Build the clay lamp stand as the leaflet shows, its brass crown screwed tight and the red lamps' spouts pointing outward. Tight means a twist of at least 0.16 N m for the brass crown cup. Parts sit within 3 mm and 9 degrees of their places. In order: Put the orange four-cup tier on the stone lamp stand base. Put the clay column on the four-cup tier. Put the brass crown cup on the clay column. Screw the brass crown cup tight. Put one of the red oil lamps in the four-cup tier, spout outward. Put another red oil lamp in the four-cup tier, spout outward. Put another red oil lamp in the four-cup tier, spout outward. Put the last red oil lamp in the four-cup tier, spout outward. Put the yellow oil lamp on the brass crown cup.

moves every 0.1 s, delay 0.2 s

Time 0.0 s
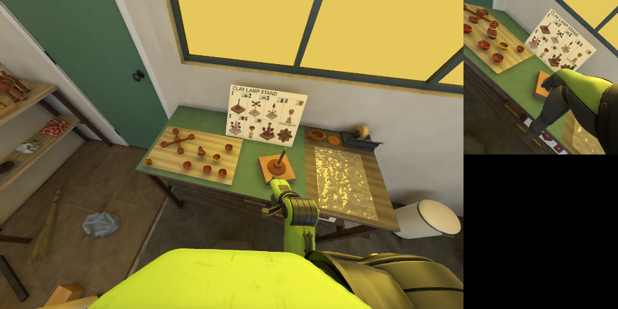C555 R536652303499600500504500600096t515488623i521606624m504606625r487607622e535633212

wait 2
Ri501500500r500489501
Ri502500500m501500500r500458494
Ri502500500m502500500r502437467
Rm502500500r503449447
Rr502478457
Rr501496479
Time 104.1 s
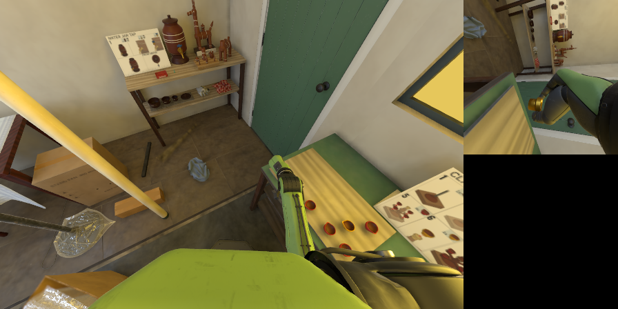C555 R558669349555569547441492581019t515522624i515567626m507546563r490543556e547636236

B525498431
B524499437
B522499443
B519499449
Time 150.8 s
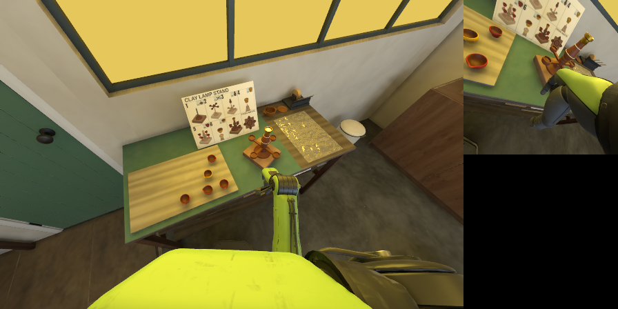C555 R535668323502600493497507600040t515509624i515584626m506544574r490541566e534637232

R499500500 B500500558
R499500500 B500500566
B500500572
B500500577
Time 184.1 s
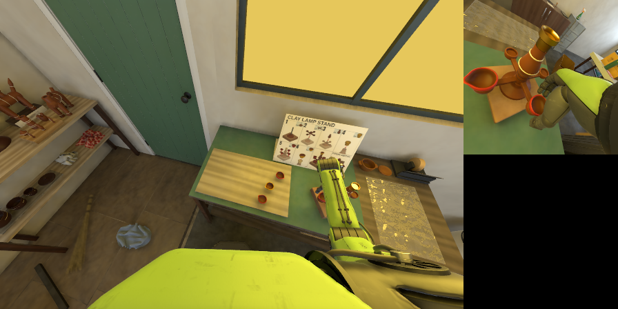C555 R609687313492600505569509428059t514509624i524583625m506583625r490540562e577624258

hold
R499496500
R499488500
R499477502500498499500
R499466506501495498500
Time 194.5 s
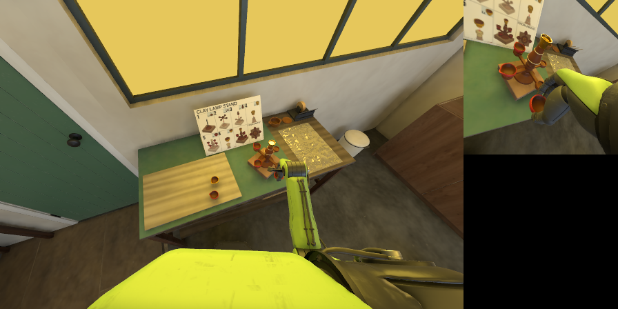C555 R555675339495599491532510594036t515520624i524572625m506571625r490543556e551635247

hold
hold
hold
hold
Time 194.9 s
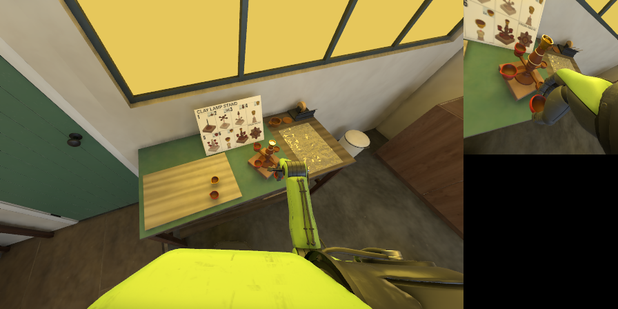C555 R555675339496599491531510595036t514521624i524572625m507571625r490543556e551635247

hold
hold
Rt502511498i499494499
R500499500500500500500
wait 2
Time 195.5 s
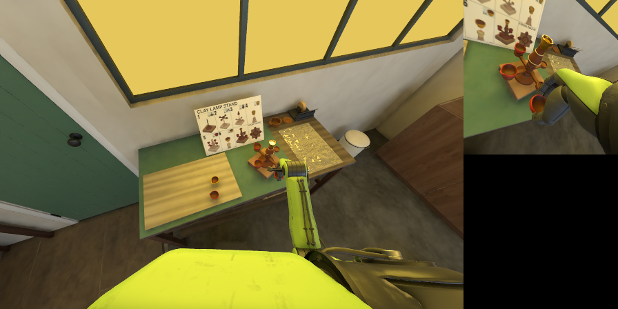C555 R555675339496599491531510595036t514521624i524572625m507571626r490543556e551635247

R500500500
hold
R501500501
R503502506
R505503514500501500500
R508505525
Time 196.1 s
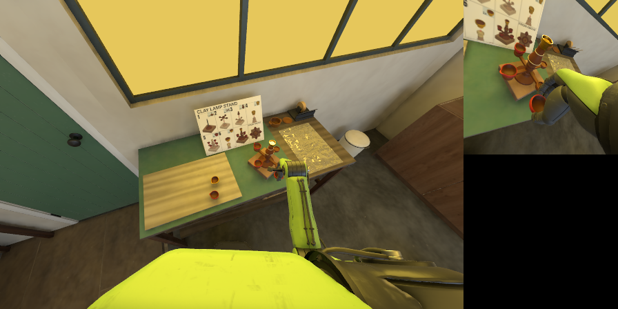C555 R555675339496599491531510595036t515520624i523572625m507571625r490543556e551635247

R511507532501501499500
R513508536501501499500
R513508534501502500500
R511507527
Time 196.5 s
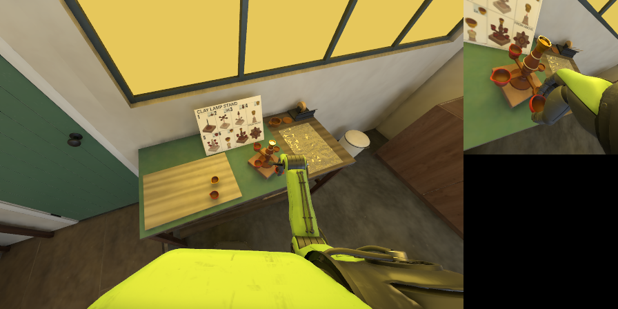C555 R559677348496600491532510594036t515520624i523572625m507571625r490543556e552633256

R508507519501501500500
R504507510
R502507504
R501506501
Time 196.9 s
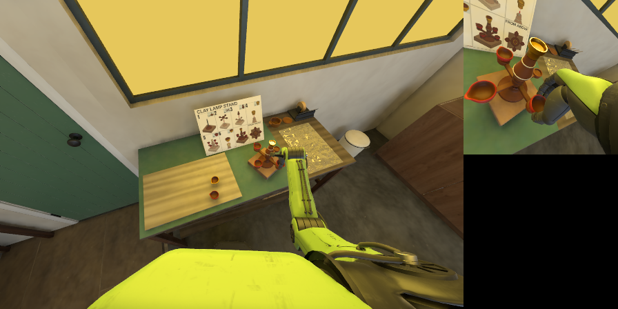C555 R563681360496600492534509594036t515520624i523572625m507571625r490543556e553629267

R500505500
hold
hold
hold
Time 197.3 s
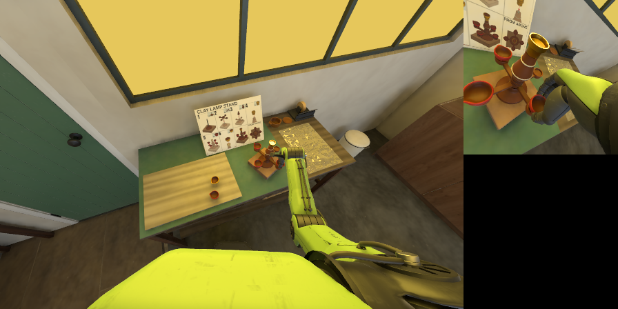C555 R564684361496600492534508594036t515520624i523572625m507571625r490543556e553629269

R501501500
R501502501
R502503501
R501503501
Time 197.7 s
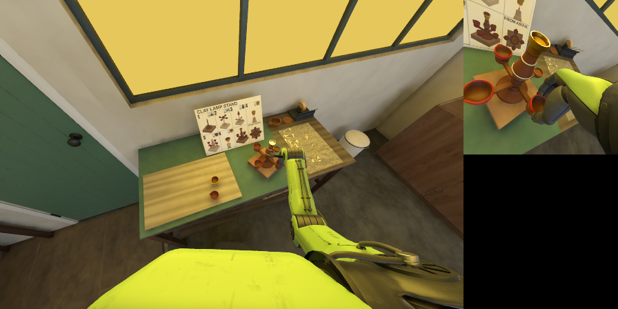C555 R564684361496600492534508594036t515520624i523572625m507571625r490543556e553629269

R501503500m499493497
R500503500
R500503499
R499502500
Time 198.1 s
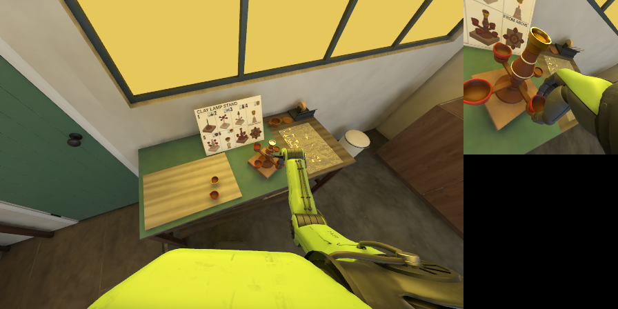C555 R564686362497600492534508594036t515520624i523572625m506571625r490543556e553629269

hold
hold
R500500500
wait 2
Rt500506499i500497499m500497499
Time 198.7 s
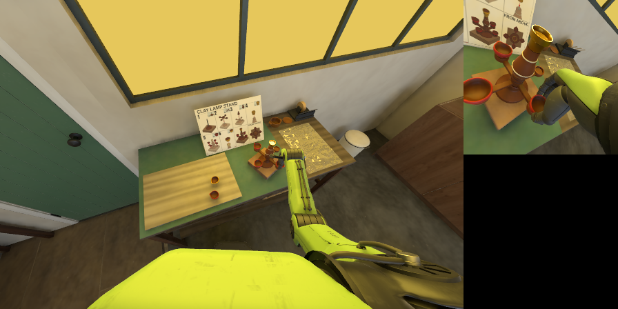C555 R564686362496600492534508594036t515520624i523572625m506570625r490543556e553629269

Rt500501500i500500501m500499500
Rt500499500i500502500m500502500
Rt500497500i500503500m500503500
Rt500496500i500504500m500504500
Rt500493500i500508500m500508500r500499502
Rt500492500i500509500m500510500r500499505
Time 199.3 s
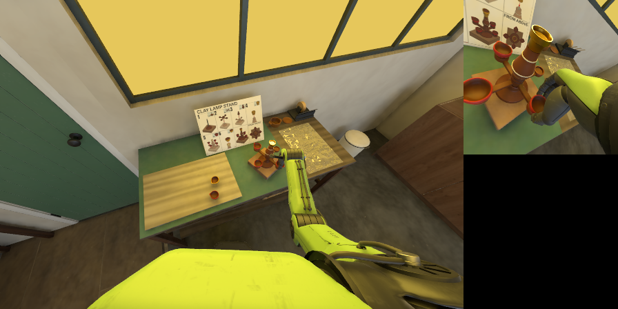C555 R564686362496600492534508594039t515518624i523573625m506572625r490543556e553629269

Ri500507500m500508500r500499505
Rt500497500r500499506
Rr500499505
Rr500499504
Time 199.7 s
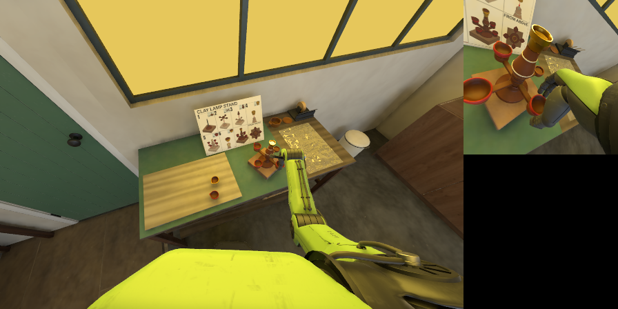C555 R564686362496600492534508594056t515511624i524582625m506582625r490542559e553629269

hold
R500496500r500500501
R500488500r500500501
R501477496500501499500
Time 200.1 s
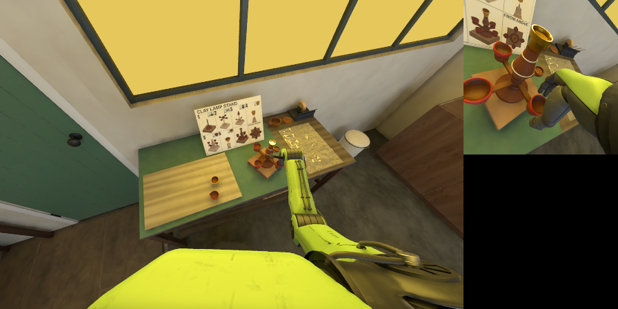C555 R564686362496600492534508594060t515509624i524584625m506584625r490540565e553629269

R502467490500502499500
R506467476500503498500
R510478454500504497500
R511490437500505497500
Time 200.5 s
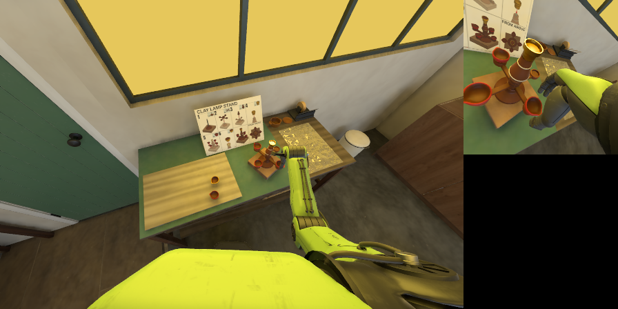C555 R565678360497600493536508593060t515509624i524584625m506584625r490540566e554630267

R509497431500504498500
R505499431500503498500
R501499431
R497497436
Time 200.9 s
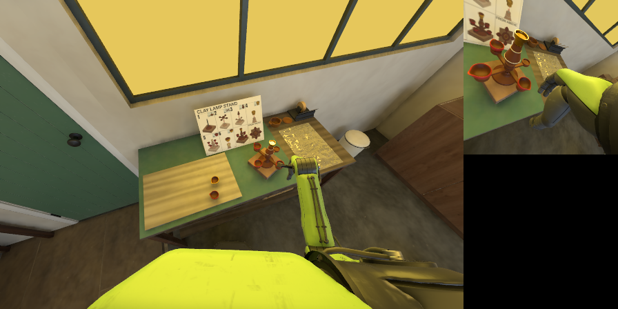C555 R569671337501600494542505591060t515509624i524584625m506584625r490540566e561633245

R494495444
R493495457500499501500
R494496471
R496498483
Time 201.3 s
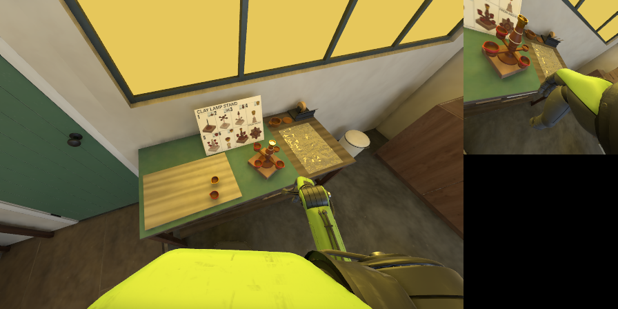C555 R568670311502600494543505590060t515509624i524584625m506584625r490540566e568629218

hold
R498500499
hold
hold
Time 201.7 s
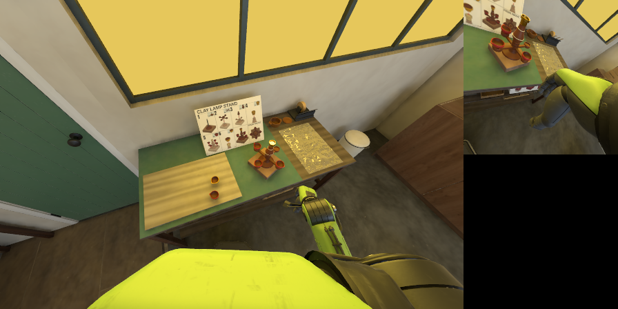C555 R567668302501600494542505591060t515509624i524584625m506584625r490540566e571625210

hold
hold
B500500505
B500500515
B500500527
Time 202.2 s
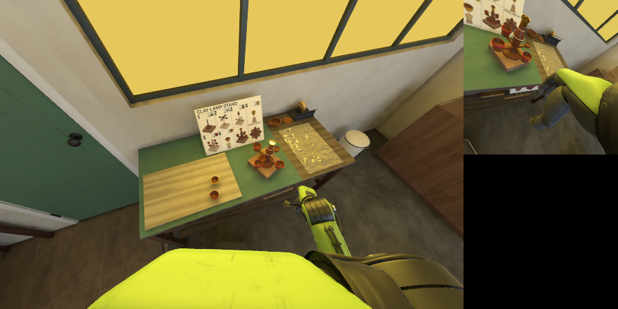C555 R566668302501600494542505591060t515509624i524584625m506584625r490540566e571626210

B500500537
R499500501 B500500547
R499500501500499500500 B500500556
B500500564
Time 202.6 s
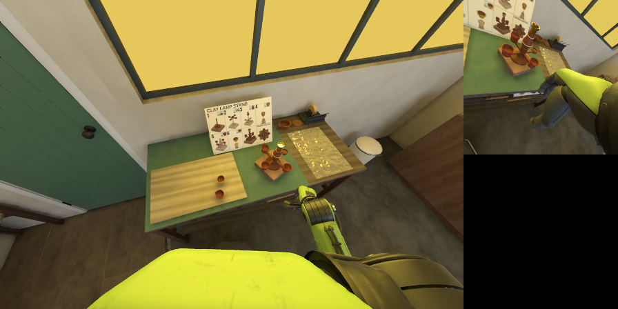C555 R566668302501600494542505591060t515509624i524584625m506584625r490540566e570626209

B500500571
B500500576
B500500579
B500500581
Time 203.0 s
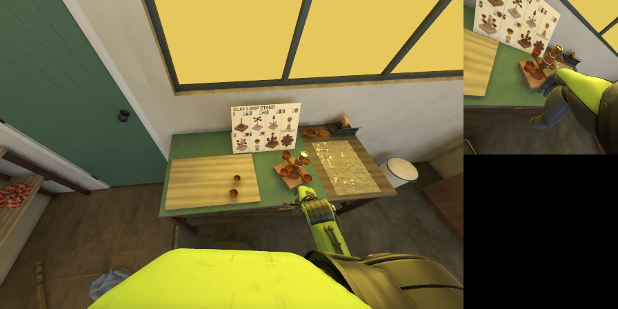C555 R566668302501600494541505591060t515509624i524584625m506584625r490540566e570626208

R499500500 B500500582
B500500582
B500500579
B500500576
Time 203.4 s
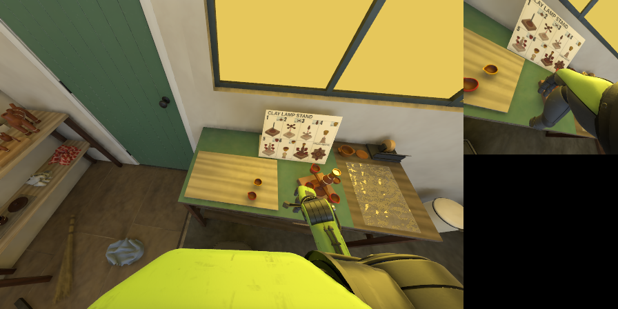C555 R566668302501600494541505591060t515509624i524584625m506584625r490540566e570626208

B500500570
B500500563
B500500555
B500500547
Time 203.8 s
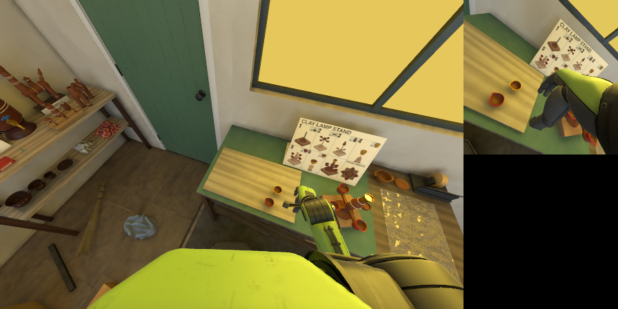C555 R566668302501600494541505591060t515509624i524584625m506584625r490540566e570626208

B500500537
R501500499 B500500526
B500500515
R501500499500501500500
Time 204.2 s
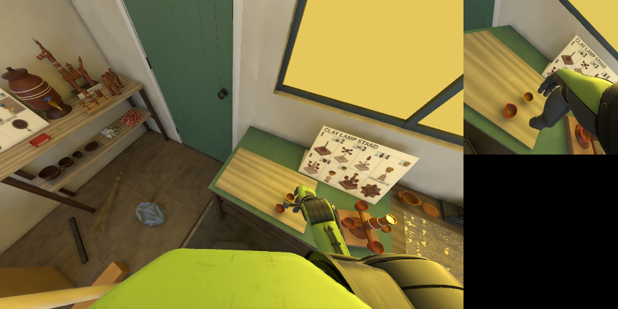C555 R566668302501600494541505591060t515509624i524584625m506584625r490540566e570626209

hold
hold
hold
hold
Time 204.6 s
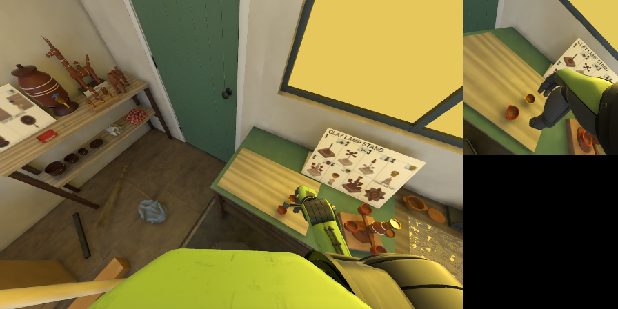C555 R566668302501600494542505591060t515509624i524584625m506584625r490540566e571626210

R500503500e500503500
R500510500e500510500
R500518500e500518500
R499525500e499522500
R499529500e498523499
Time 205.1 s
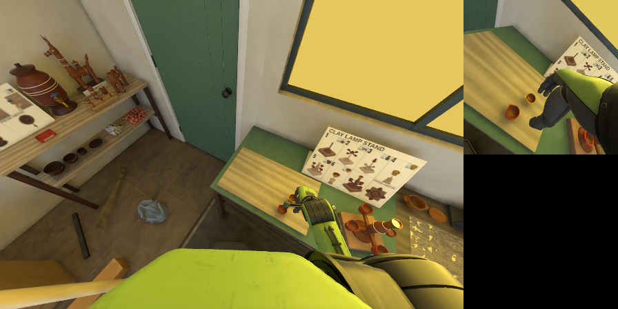C555 R566669302501600494542505591060t515509624i524584625m506584625r490540566e571626210

R499526500e499523499
R499524500e499523500
R499523500e499523500
R499522500e500523500
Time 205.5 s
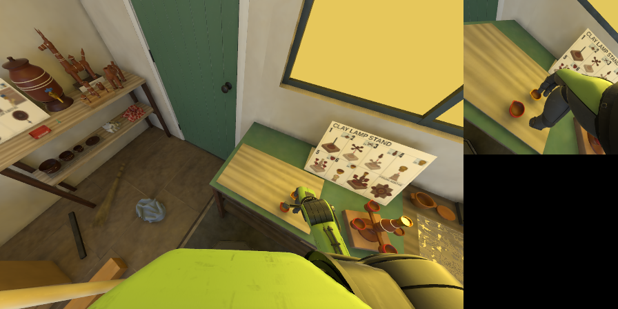C555 R566670302501600494542505591060t515509624i524584625m506584625r490540566e570624210

R500517500e501522501
R500510500e502515501
Re500506501
hold
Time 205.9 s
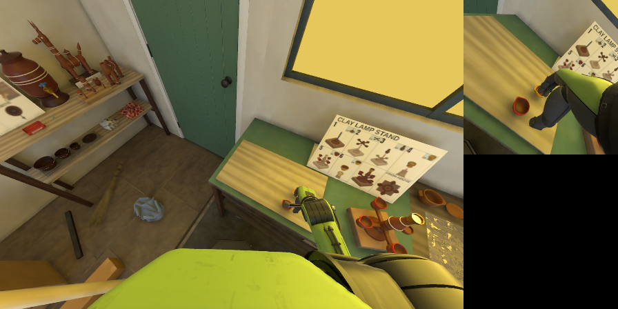C555 R566669302501600494542505591060t515509624i524584625m506584625r490540566e570625210

hold
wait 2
R500500500
hold
hold
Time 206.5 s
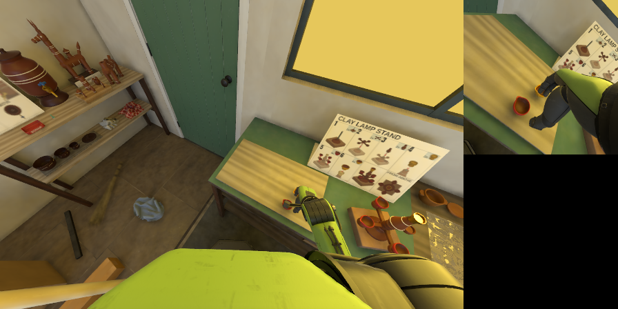C555 R566668302501600494542505591060t515509624i524584625m506584625r490540566e571626210

R495505503499499501500
R490512505499499502500
R488519506499498503500
R490522505499498503500
R494520503
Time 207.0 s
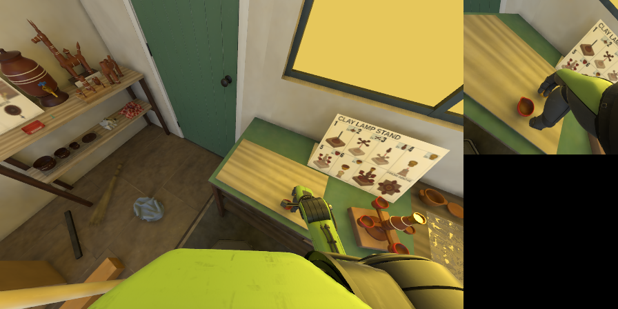C555 R564671303499600493541507591060t515509624i524584625m506584625r490540566e567627211

R498517501500499501500
R500512500500499500500
R500508500500499500500
R500506500
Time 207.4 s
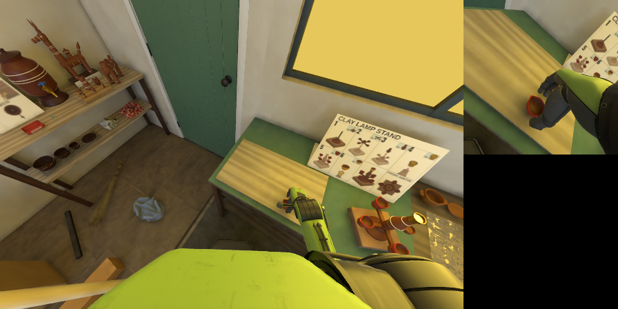C555 R561680304497600492539509592060t515509624i524584625m506584625r490540566e562629212

R500504500
R500503500
hold
hold
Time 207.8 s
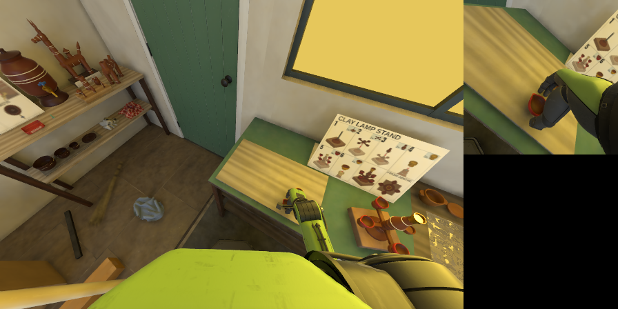C555 R562682304497600492538509592060t515509624i524584625m506584625r490540566e561630212

hold
R500500500t500505500i500495500m500495500
hold
Rt500505500i500495500m500495500
Rt500504500i500495500m500495500
Rt500504500i500495500
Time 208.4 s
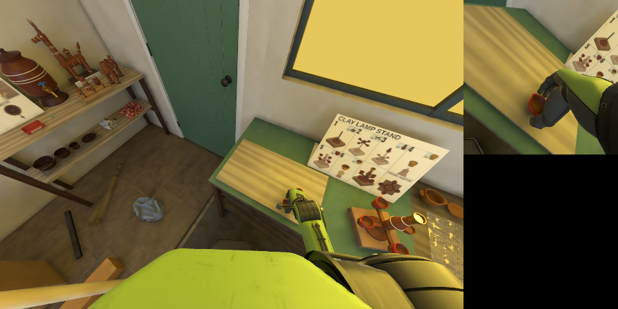C555 R562682304497600492538509592053t515512624i524580626m506580625r490540566e561630212

Rt500504500i500495500m500496500
Rt500504500i500495500m500496500
Rt500504500i500495500m500496500
Rt500499500i500497500m500496500
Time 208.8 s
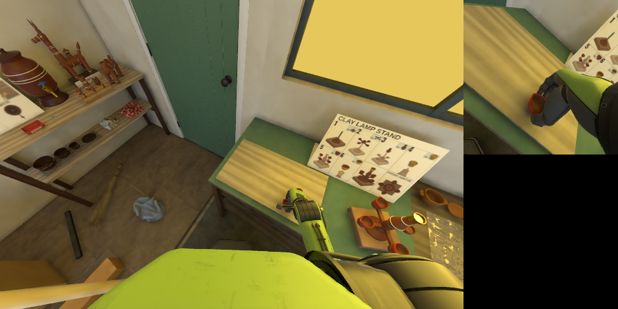C555 R562682304497600492538509592043t515517625i524575626m506575625r490540566e561630212

Rt500499500i500500499m500496501
Rm500496501
Ri500501500m500495500
Rt500504499i500499500m500499499
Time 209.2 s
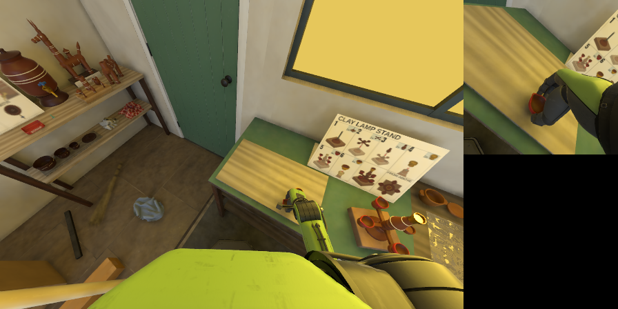C555 R562682304497600492538509592040t515516625i524572626m506570625r490540566e561630212

Rt500510499i500496500m500498499r500500499
Rt501514498i499494499m500496498r500500497
Rm500494498
R500497500t500507499i499497499m500495498r500500497
